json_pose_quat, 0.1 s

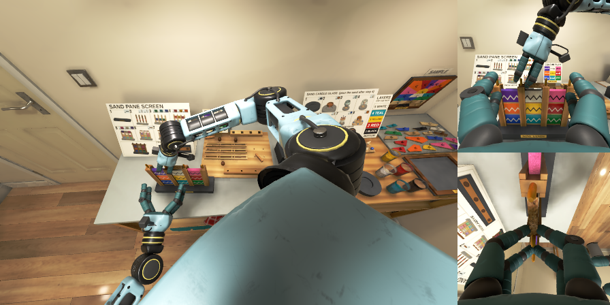R 498 -116 216, 35 23 -91, -66 75 -6, 6, tips 18 -11 131, 19 11 130, -19 6 128, -19 -6 128. L 398 -54 249, 65 -75 9, -75 -66 0, 110, tips 19 63 131, 19 -63 131, -19 -63 131, -19 63 131. Base. Head -49 55. Camera 99 -54 759, 38 -43 -82, -75 -66 0
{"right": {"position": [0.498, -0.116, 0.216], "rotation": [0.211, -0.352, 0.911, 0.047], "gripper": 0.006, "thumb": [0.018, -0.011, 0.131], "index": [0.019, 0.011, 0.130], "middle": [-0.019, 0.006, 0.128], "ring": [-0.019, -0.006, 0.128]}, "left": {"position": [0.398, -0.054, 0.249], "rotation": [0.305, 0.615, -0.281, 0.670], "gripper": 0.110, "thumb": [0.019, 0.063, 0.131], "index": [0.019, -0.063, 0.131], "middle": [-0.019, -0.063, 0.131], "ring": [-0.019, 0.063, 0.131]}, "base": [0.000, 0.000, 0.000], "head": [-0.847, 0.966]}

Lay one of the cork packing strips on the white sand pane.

{"right": {"position": [0.499, -0.116, 0.217], "gripper": 0.000, "thumb": [0.018, 0.000, 0.126], "index": [0.021, -0.005, 0.123], "middle": [-0.019, -0.004, 0.123], "ring": [-0.019, 0.004, 0.123]}, "left": {"position": [0.399, -0.054, 0.249]}}
